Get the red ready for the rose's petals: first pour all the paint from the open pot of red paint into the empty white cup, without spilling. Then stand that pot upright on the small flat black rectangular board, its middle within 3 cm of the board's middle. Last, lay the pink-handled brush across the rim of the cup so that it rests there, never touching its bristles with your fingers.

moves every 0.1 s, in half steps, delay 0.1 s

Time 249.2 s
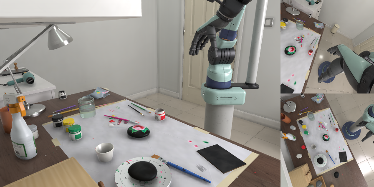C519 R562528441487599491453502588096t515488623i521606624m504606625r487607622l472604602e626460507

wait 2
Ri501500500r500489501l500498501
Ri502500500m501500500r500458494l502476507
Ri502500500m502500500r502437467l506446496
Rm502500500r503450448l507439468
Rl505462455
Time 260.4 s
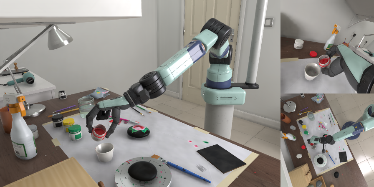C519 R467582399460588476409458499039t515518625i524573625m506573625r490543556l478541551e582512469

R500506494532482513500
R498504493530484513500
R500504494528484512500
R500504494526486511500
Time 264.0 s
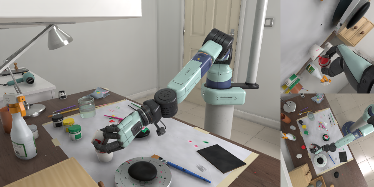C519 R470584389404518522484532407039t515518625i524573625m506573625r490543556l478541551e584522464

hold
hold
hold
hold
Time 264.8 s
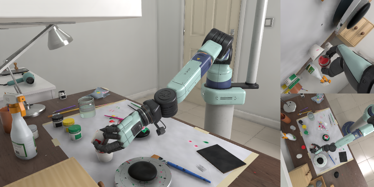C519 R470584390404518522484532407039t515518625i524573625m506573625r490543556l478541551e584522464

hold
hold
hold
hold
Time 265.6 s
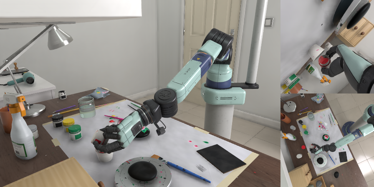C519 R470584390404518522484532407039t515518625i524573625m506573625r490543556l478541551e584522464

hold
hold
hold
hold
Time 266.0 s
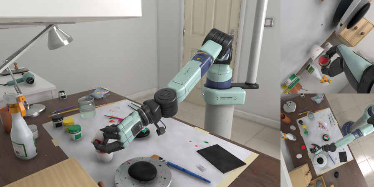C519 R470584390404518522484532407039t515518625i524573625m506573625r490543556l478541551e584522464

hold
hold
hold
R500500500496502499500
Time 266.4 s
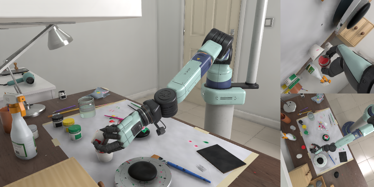C519 R470584390404518522484532407039t515518625i524573625m506573625r490543556l478541551e584522464

R498498501490506497500
R498496501479510492500
R495494505468516487500
R492492506455524483500
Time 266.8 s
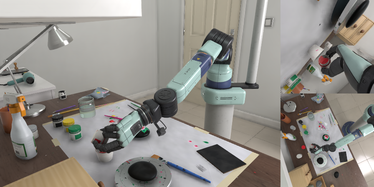C519 R470583390405521524482527405039t515518625i524573625m506573625r490543556l478541551e584522464

R489490509446530478500
R487488511440532477500
R486486513436534476500
R487488515434534475500e488486511
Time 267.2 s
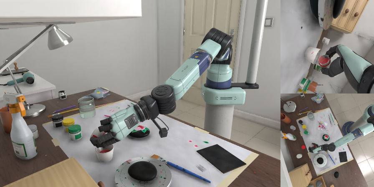C519 R468583392414541529468500405039t515518625i524573625m506573625r490543556l478541551e583521465

R489488518435536473500e488482511
R490488520435536473500e490478512
R493486519435534473500e497478510
R503486518437534472500
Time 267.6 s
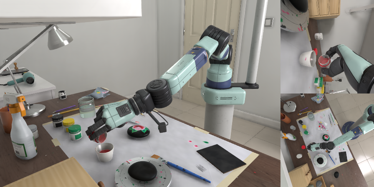C519 R467581394429566524445470422039t515518625i524573625m506573625r490543556l478541551e581518467

R519486514438532470500
R545484509437528465500
R567486506438524464500
R593486502441518460500
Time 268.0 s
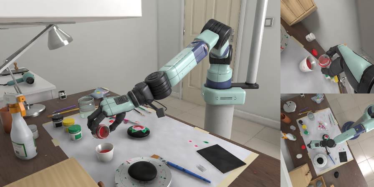C519 R470580396446584506425456451039t515518625i524573625m506573625r490543556l478541551e583511469

R611490496443514459500
R627494492446512462500
R633500492452510464500
R640508492457508467500
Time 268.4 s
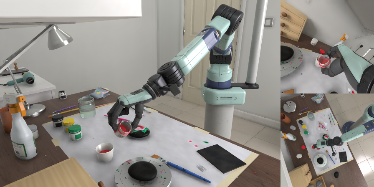C519 R490578395467592477411462475039t515518625i524573625m506573625r490543556l478541551e596497471

R640512492461508468500
R644516489463508471500
R642514490463508471500
R642516490464506473500
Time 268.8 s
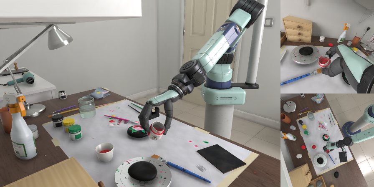C519 R516579392484587454404476489039t515518625i524573625m506573625r490543556l478541551e616492470

R638518489464506473500
R632524490467506476500
R621530491471506477500e608534501
R604540492478504483500e598546499
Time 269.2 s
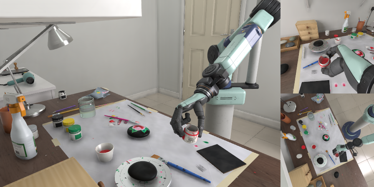C519 R542582389495576435401490497039t515518625i524573625m506573625r490543556l478541551e637494470

R588546492483502487500
R562546495490502493500
R543542496
R525534499499500498500
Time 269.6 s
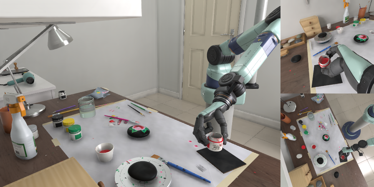C519 R559589387500568426400499500039t515518625i524573625m506573625r490543556l478541551e653502469

R515524498
R506512500
R502506499
hold
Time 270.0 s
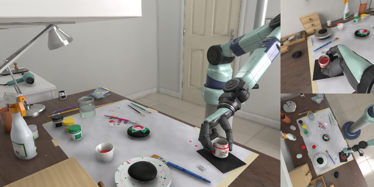C519 R563594387500567426400500500039t515518625i524573625m506573625r490543556l478541551e657507468

hold
hold
hold
hold
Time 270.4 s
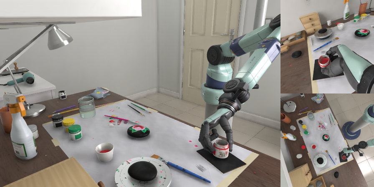C519 R563594387500567426400500500039t515518625i524573625m506573625r490543556l478541551e656507468

hold
hold
hold
hold
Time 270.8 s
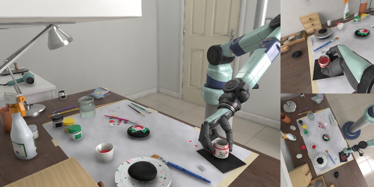C519 R563594387500567426400500500039t515518625i524573625m506573625r490543556l478541551e656507468

R500502500
R500506500
R500510500
R500512500
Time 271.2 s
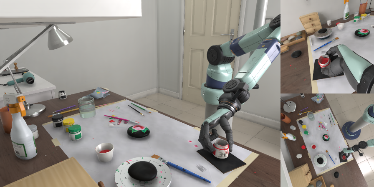C519 R563595387500567426400500500039t515518625i524573625m506573625r490543556l478541551e656507468

R500512500
R500514500
R500514500
R500514500
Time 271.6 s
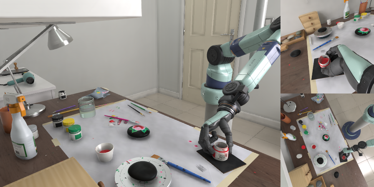C519 R563597387500567426400500500039t515518625i524573625m506573625r490543556l478541551e657509467

R500498500
Rt498515497i499493499
hold
hold
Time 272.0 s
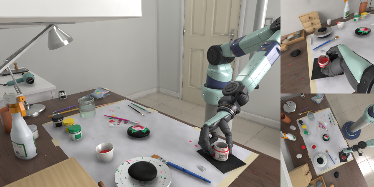C519 R563597387500567426400500500039t516518625i524573625m506572625r490543556l478541551e657509467

hold
hold
Rt501507499i499496499m500497499
R502500501t501500500i500499500m500499500
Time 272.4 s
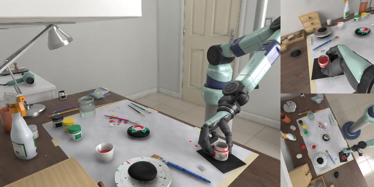C519 R563597387500567426400500500039t514519624i524573625m506572625r490543556l478541551e657509467

Rt500498500i500502500m500502500
Rt500496500i500504500m500504500
Rt500495500i500507500m500508500r500499502l500499501
Rt500496500m500506500r500498504l500498505
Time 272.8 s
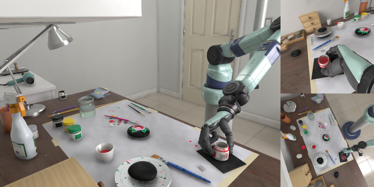C519 R563597387500567426400500500044t515516625i524575625m506575625r490543556l478541551e657509467

Rt500499500r500499503
Rr500499506
Rl501500502
Rr500499505
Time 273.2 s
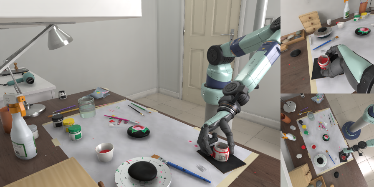C519 R563597387500567426400500500052t515513625i524580625m506581625r490541561l478539555e657509467

Rr500500502l500500502
Rr500500502l500500502
hold
Rl500500502
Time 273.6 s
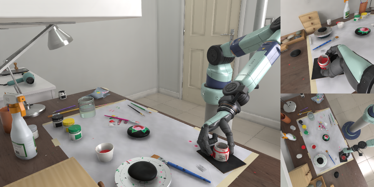C519 R563597387500567426400500500052t515513625i524580625m506581625r490540565l478539558e657509467

R499498502t500488500i500512500m500512500
R498492506t500486500i500514500m500514500
R499482512l501500500
R501470519499500502500
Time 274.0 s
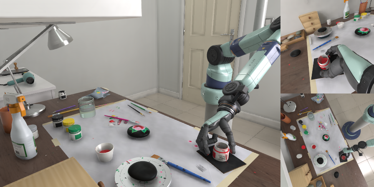C519 R563597387500567426400500500071t515504625i524590626m507590625r490540566l478539560e657509468

R499458527
R497446532
R492440535
R488440534
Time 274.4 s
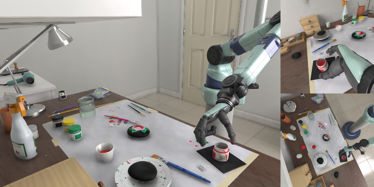C519 R562590392500567426400499500080t515499625i524594625m507594625r490540566l479539559e657502471

R486448527
R488460520
R494476513
R496488505
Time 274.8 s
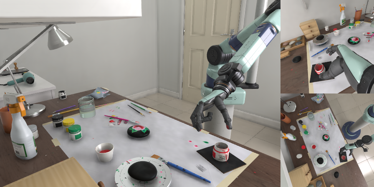C519 R561580397500567426400499500080t515499625i524594625m507594625r490540566l479539559e654491477

hold
hold
hold
hold
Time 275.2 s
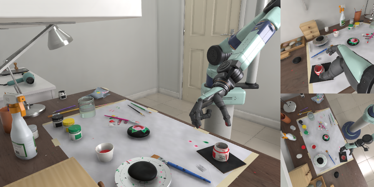C519 R560578398500567426400499500080t515499625i524594625m507594625r490540566l479539559e654490478

Rt500499500i498502500m499494499
Rt501496500i496506500m498474491
Rt500492499i493509499m499459474
Rt500491498i493508498m500461459
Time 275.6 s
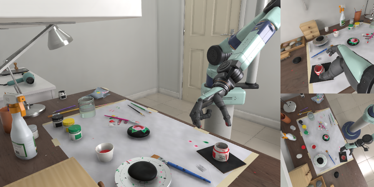C519 R560578398500567426400499500078t515497625i522597625m505584623r490540566l479539559e654490478

Rt500493499m501477461
Rm501491481
Rm501499492
Rm500499496
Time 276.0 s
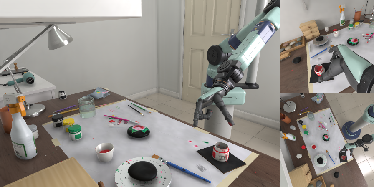C519 R560578398500567426400499500072t515488623i515605624m506544578r490540566l479539559e654490478

hold
hold
hold
hold
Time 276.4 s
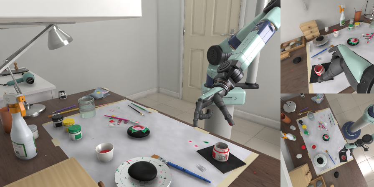C519 R560578398500567426400499500071t515488623i515605623m506543575r490540566l479539559e654490478

R499500502t500502501i500498501
R492498506503498503500t500515501i500483499
R482498513507494504500t500516501i500482497e485492500
R464496525514488508500t500512501i500486493
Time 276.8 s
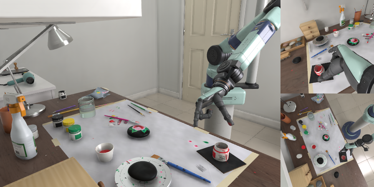C519 R560578398500567426400499499065t515491624i515599625m506543575r490540566l479539559e653490478

R447496539521482512500i501487484
R427494552530474519500i501489487
R412492562535468522500t500499497i501490491
R399492571540464526500t500504493i501491498e396458516
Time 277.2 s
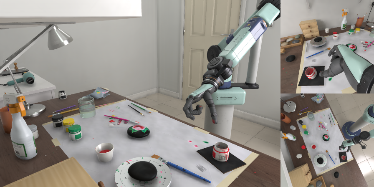C519 R551578404502576435401492489041t515504625i516577609m506543575r490540566l479539559e644484479

R396496574542462527500t500509486i501490500e400468515
R395500576542462527500t501511483i501495500e408480509
R393504578540464526500t501510488i500496500e415492505
R395506578538464525500t501510494i500498500e426504496
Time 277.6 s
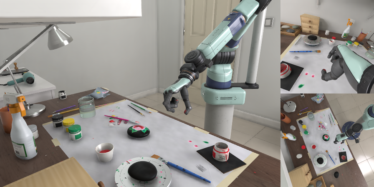C519 R533578419501590457409483463026t516513612i517567608m506543574r490540566l479539559e626478481

R395510578538466525500t501511498e433516487
R395512576538466525500t500504500e437526482
R395512576538466525500t500501499i501496498m500500498r500500499l500500499e438532478
R397514577538466525500t501502500i500499500m500501500r499500500l500499500e438536478
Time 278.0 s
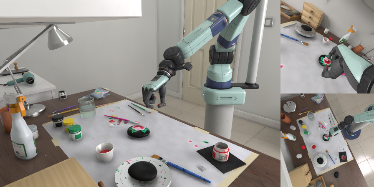C519 R513579434492598480423482439014t517525606i517565608m506543574r490540566l479539559e613480480

R400514575539468524500t501504500e437538480
R406520569535470522500m500500501l500500501e438540483
R415526563530474519500t500501500i500499500e440542485
R431536553523480515500t500503499i501496498m500500498r501500498l500501498
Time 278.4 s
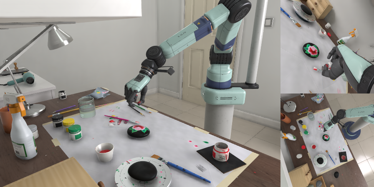C519 R494582449479598502440489421011t517527606i518564608m506544574r489540566l479539560e601487476

R444544542516486511500t500501500i500501500m500500501r501500500l501500500
R458552530509492507500m500500501
R471556521503496503500r500500501l500500501
R482554513501498502500
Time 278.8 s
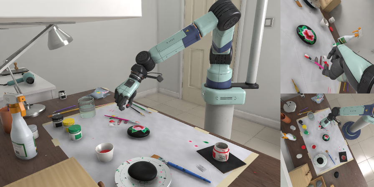C519 R483590458472595510449494414009t517529606i518564607m506543574r490540566l479539559e591494474

R487544511e478530490
R491532508e486524492
R494520507
R497510503
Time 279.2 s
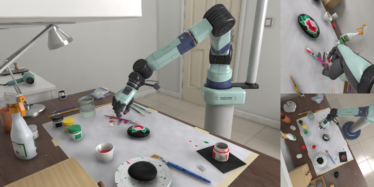C519 R480598460471595511450495413010t517529606i518565608m506543574r490540566l478539560e586500473

hold
hold
hold
R501502498
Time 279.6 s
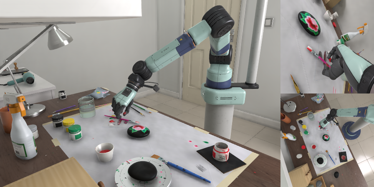C519 R479600460470595511450494413010t517529606i518565608m506543574r490540566l478539560e586501473

R501506498
R499510498
R498512499
R498512499
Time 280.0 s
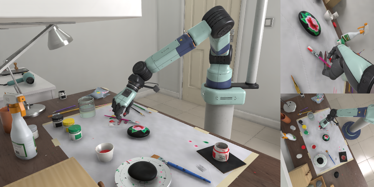C519 R479600460471595511450494413010t517529606i518565608m506543574r490540566l478539560e585501473

R500512500
R500512500
R500514500
R500514500
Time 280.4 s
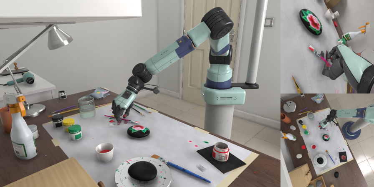C519 R479603460471595511450494413010t517529606i518565608m506543574r490540566l478539560e585502472

R500500500
hold
hold
hold
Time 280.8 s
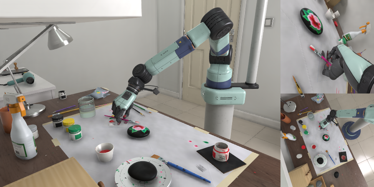C519 R479603460471595511450494413010t517529606i518565608m506543574r490540566l478539560e584503472

hold
hold
Rt501501501i500499500
Rt500505500i500495500
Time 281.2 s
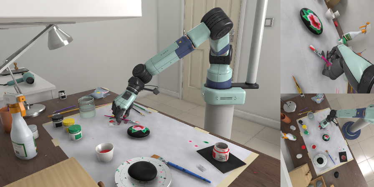C519 R479603460471595511450494414010t517529606i518565608m506543574r490540566l478539560e584503472

hold
R501502498i501495500
Ri501495500
Rt500501500i500495500
